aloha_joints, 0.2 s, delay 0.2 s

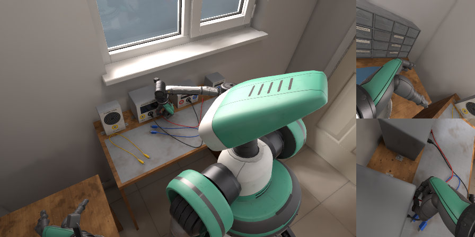R joints 92 21 -80 71 -110 100 -16, 623 -89 797, 27 39 -88, -35 -81 -46, 0, tips 15 39 106, 19 53 108, 7 45 63, -10 43 56, -22 42 51. L joints 5 18 77 143 61 -92 63, 344 484 1006, 80 -38 -46, -41 -91 5, 96, tips 15 12 123, 21 -106 124, 4 -106 125, -13 -107 122, -28 -104 102. Torso joints 156. Base. Camera -47 396 1648, 51 -47 -73, -67 -75 2
[0.086, 0.321, 1.339, 2.503, 1.072, -1.610, 1.097, 1.00, 0.015, 0.012, 0.123, 0.021, -0.106, 0.124, 0.004, -0.106, 0.125, -0.013, -0.107, 0.122, -0.028, -0.104, 0.102, 1.603, 0.373, -1.388, 1.244, -1.916, 1.738, -0.280, 0.00, 0.015, 0.039, 0.106, 0.019, 0.053, 0.108, 0.007, 0.045, 0.063, -0.010, 0.043, 0.056, -0.022, 0.042, 0.051, 0.156, 0.000, 0.000, 0.000]

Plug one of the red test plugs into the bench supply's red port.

[0.086, 0.322, 1.332, 2.503, 1.066, -1.608, 1.100, 1.00, 0.015, 0.012, 0.123, 0.021, -0.106, 0.124, 0.004, -0.106, 0.125, -0.013, -0.107, 0.122, -0.028, -0.104, 0.102, 1.613, 0.355, -1.388, 1.182, -1.922, 1.725, -0.319, 0.00, 0.022, 0.064, 0.088, 0.025, 0.029, 0.088, 0.007, 0.045, 0.063, -0.010, 0.043, 0.056, -0.022, 0.042, 0.051, 0.156, 0.000, 0.000, 0.000]
